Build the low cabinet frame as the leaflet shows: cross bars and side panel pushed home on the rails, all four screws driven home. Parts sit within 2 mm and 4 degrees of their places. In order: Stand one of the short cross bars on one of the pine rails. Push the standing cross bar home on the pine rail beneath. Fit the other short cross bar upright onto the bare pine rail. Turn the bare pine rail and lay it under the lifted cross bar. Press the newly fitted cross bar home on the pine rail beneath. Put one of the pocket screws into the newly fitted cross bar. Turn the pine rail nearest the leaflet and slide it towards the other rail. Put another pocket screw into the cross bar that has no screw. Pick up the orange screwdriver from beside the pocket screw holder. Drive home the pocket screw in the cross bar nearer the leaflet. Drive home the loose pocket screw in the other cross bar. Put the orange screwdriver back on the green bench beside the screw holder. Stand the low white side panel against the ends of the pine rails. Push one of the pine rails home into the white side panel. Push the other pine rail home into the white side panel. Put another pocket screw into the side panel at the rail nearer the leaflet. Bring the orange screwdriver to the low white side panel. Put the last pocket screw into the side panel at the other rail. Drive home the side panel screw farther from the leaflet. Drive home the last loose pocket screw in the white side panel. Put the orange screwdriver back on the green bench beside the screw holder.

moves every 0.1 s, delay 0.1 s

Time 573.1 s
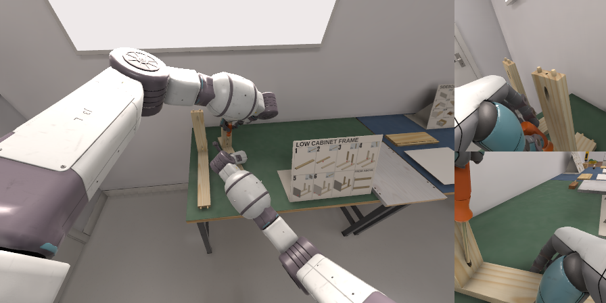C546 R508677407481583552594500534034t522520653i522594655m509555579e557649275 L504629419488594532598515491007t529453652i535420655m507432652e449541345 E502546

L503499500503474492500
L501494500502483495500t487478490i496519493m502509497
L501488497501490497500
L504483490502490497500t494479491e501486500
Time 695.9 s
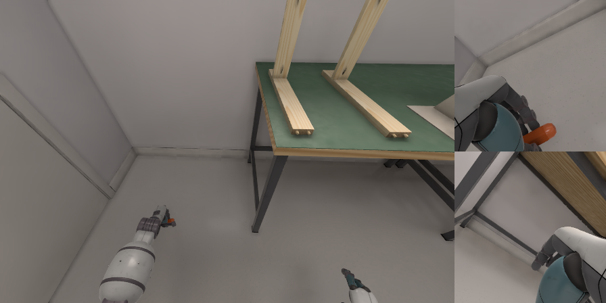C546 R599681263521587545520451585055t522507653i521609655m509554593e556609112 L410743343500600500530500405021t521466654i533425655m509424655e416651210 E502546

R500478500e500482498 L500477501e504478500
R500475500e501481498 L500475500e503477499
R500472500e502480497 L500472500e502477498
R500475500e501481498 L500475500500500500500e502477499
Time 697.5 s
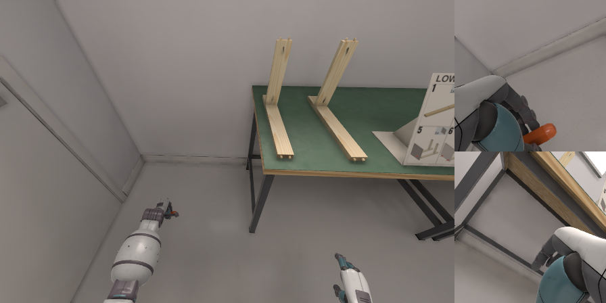C546 R599683275521587545520451585055t522507653i521609655m509554593e558619121 L410744355500600500530500405021t521466654i533425655m510424654e420654221 E502546

R500479500e500482499 L500478501e501480500
R500479500e501482499 L500478501e501480500
R500479501e501482499 L500478500e501480499
R500478501e500482499 L500478500e501480499
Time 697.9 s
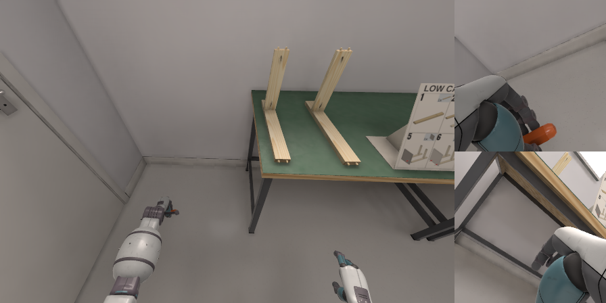C546 R599683277521587545520451585055t522507653i521609655m509554593e558620123 L410744358500600500530500405021t521466654i533425655m510424654e420654223 E502546

R500479500e500482499 L500479500e501480499
R500479500e500482499 L500479500e501480499
R500479500e500482499 L500479500e501480499
R500478500e500482499 L500478501e501479500
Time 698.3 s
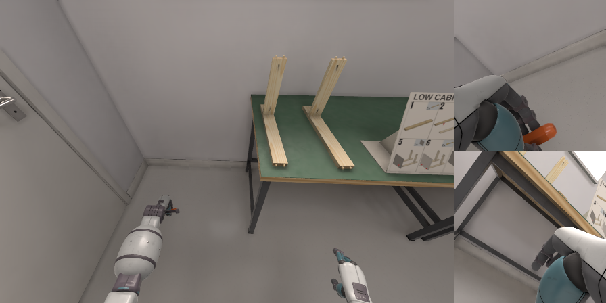C546 R600683279521587545520451585055t522507653i521609655m509554593e559622124 L410744360500600500530500405021t521466654i533425655m510424654e421655225 E502546

R500478500e500482499 L500478501e502479500
R500479501e501482500 L500477502501500500500e502479500
R500478501e501482500 L500477501e501478499
R501478501e500481499 L500477501e501477500
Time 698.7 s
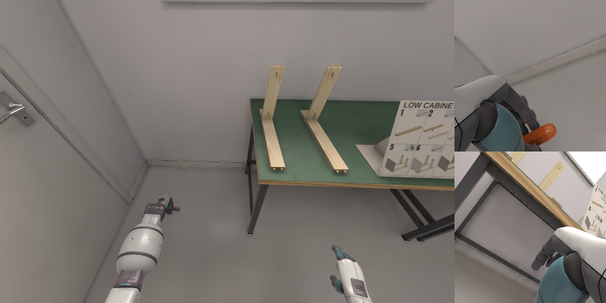C546 R600683282521587545520451585055t522507653i521609655m509554593e559623126 L410744363500600501530501405021t521466654i533425655m510424654e422656228 E502546

R500477500501500500500e500480499 L500477501e501476501
R500477500e500480499 L501476501e502476501
R500477500e500481499 L500476500e502476501
R500477501e500482500 L500477501e502476501
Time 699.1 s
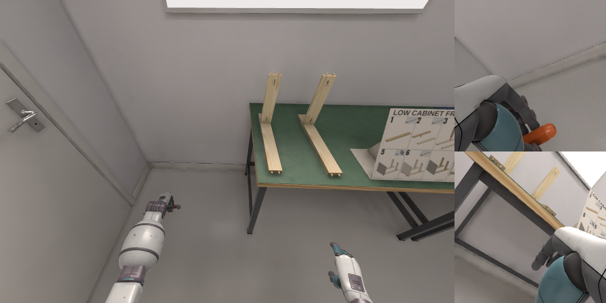C546 R600684285521586545520451585055t522507653i521609655m509554593e559626129 L411745366500600501530501405021t521466654i533425655m510424654e422656231 E502546

R500478501e500482500 L500477501e502475502
R500478501e500482500 L501477501e502474502
R500478500e500481499 L500477500e502473502
R500478500e500482499 L500477500e502473502
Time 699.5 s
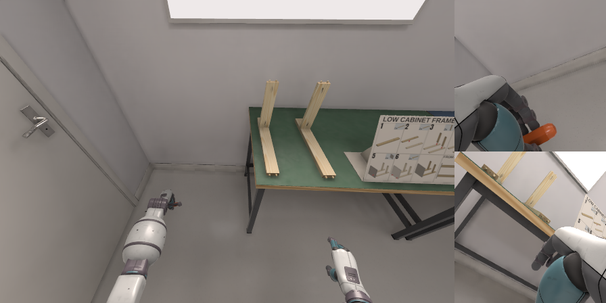C546 R600686290521586546520450585055t522507653i521609655m509554593e559629134 L411746371500600501530501405021t521466654i533425655m510424654e423657236 E502546

R500476500e501482499 L500475501e502473502
R500477500e501483499 L500477500e503473502
R500479499e501484498 L500480499e503473502
R500482499e500486499 L500482498e503473502
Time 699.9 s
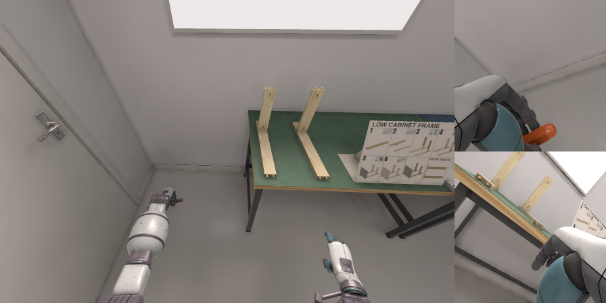C546 R600688297521586546520450585055t522507653i521609655m509554593e559633140 L411748378500600502530501405021t521466654i533425655m510424654e424658244 E502546

R500486498e500487498 L499487496e503473503
R500489498499500500500e500490498 L499490497e503477503
R500494497e501494498 L500495496499500500500e502485501
R500498497e500497498 L501500494498500500500e502494499
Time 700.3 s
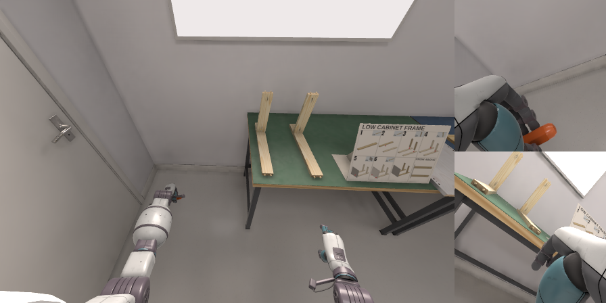C546 R601692305522587545520451585055t522507653i521609655m509554593e560638149 L411753386500600501530501405021t521466654i533425655m510424654e426657254 E502546

R500500497499500500500 L500501495
L500499499
hold
hold
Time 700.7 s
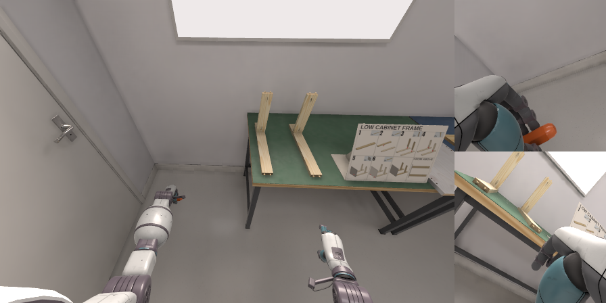C546 R601693305522587544520452585055t522507653i521609655m509554593e560638149 L411755385500600500530500405021t521466654i533425655m510424654e426656254 E502546

hold
R500493508501499500500 L503486503503501501500e493500492
R499486516503497501500t500504500i500496500 L506473504505502501500e483501484
R499477525504496501500t500507500i500493500 L511458505508503501500e479501477
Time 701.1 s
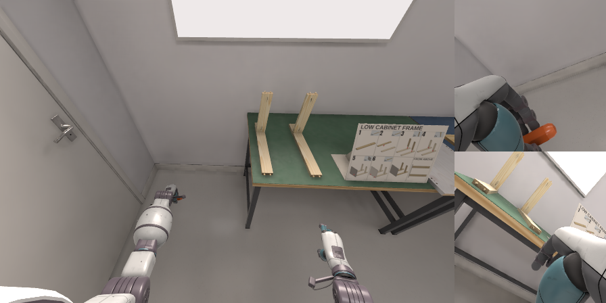C546 R601692307521587545519451585055t522507653i521609655m509554593e560638149 L412752385499600502529502404021t521466654i533425655m510424654e426657253 E502546

R499475529504495501500t500510500i500490500 L514452505509504501500e484502475
R498470534504495500500t500503500i501497500 L516446507510505501500
R498472534502496500500t500513499i501488499m500500497 L515446508510504500500
R497472535502497500500t499500500i500499500m500500501 L515447507509504500500
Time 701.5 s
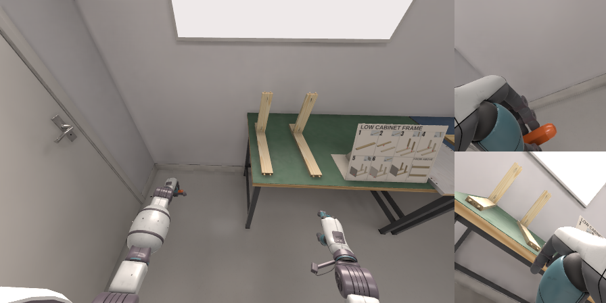C546 R600681319517585550514447584043t522514653i522601655m509554593e571640155 L417733388498599514524515404021t521466654i533425655m510424654e419657244 E502546

R497471535502497500500t500502500i500498500m500500501 L514446508508504500500
R497470534 L514446508507504500500
R497470534501498500500i500501500 L514446508507504500500
R497471533 L514447508506504500500
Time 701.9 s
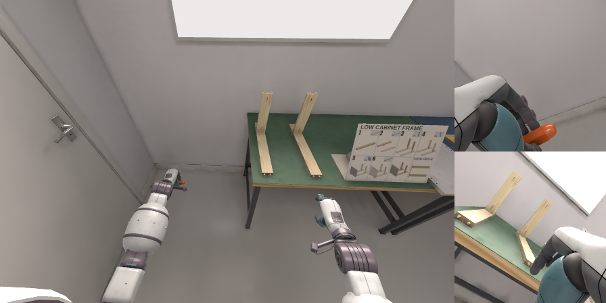C546 R599670332516584552511446583038t521517653i522598655m509554593e579645166 L423711391499597525519525405021t521466654i533425655m510424654e418658239 E502546

R497470533500499499500 L513446509506503500500
R497470533 L514446509505503500500
R497469533500499500500 L514446509505503500500
R496469532 L514447509505503500500e492497510
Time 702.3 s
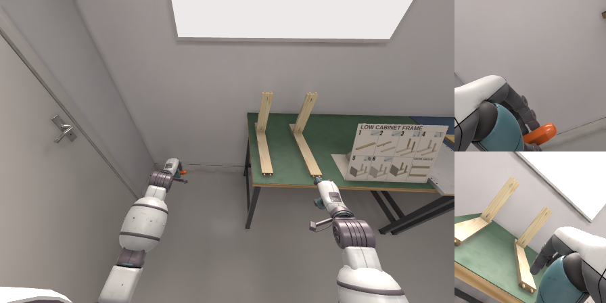C546 R597658346516584553510446583038t522518653i522598655m509554593e584650181 L429690395499594533514533407021t521466654i533425655m510424654e416657239 E502546

R496468530 L514447508505503500500
R496467529501499500500 L513447508504503500500
R496465529 L513446508504503500500
R495465529501499501500 L514446508504502500500
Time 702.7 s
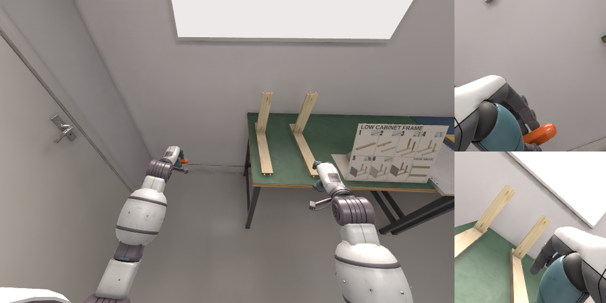C546 R596645358515583553509445583038t522518653i522598655m509554593e589653197 L434668398500592539511539408021t521466654i533425655m510424654e414656243 E502546

R495466528501498502500 L515447507504502500500
R495465526501498502500 L514446508504502501500
R496464525502498502500 L513446508503502501500
R495463524502498502500 L513446508503502501500
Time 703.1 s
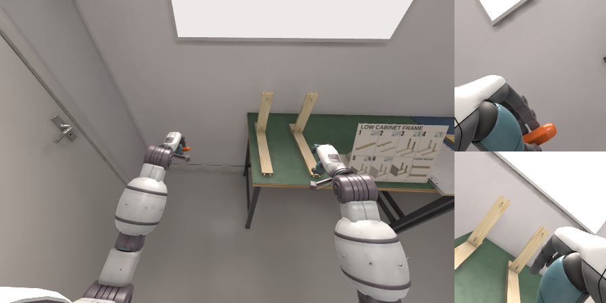C546 R594631368512583554508445583038t522518653i522598655m509554593e593654214 L440647402501590544508544411021t521466654i533425655m510424654e414655250 E502546

R495463524502497502500 L514447508503503500500
R494462523502497503500 L515447508503503500500
R494462522502497504500 L515447508503503501500
R494462520503497504500 L514446507503502501500
